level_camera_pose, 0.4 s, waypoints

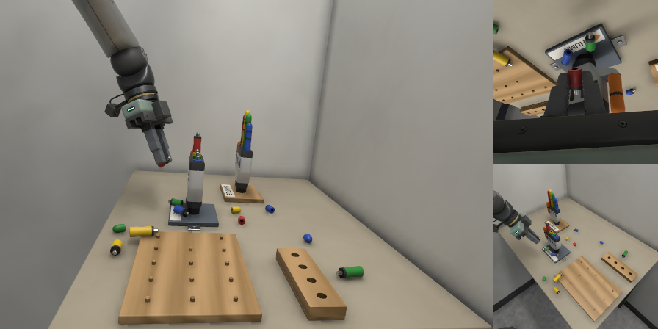R -164 164 776, 42 88 -23, 32 10 94, 15. Base. Camera 281, 2 20 98, 100 -10 0
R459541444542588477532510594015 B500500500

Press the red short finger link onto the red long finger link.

R468527446573553456548507588000
